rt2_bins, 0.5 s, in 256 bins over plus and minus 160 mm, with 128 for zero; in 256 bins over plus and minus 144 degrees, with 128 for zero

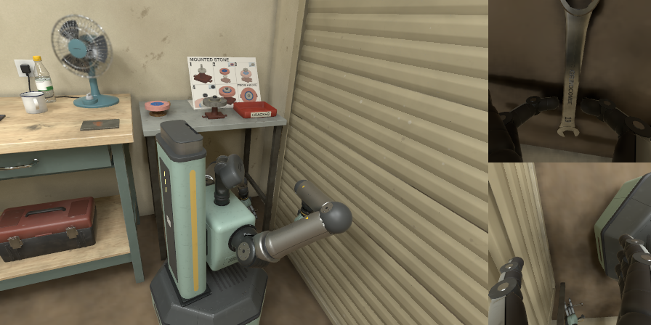R 383 -176 426, -1 0 -100, -99 16 1, 126, tips 0 -75 145, 23 74 147, 0 74 147, -23 74 147. L 558 555 4, 20 -3 -98, -1 100 -3, 26, tips 0 23 129, 23 -103 129, 0 -21 130, -23 -102 129. Base. Camera -388 -849 1326, 47 75 -46, 86 -51 6

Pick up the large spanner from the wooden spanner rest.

0 128 128 128 128 128 128 0 128 128 128 128 128 128 128 128 128 128 128 128 129 129 125 128 128 128 204 128 128 128 128 128 128 128 128 128 128 128 128 128 128 128
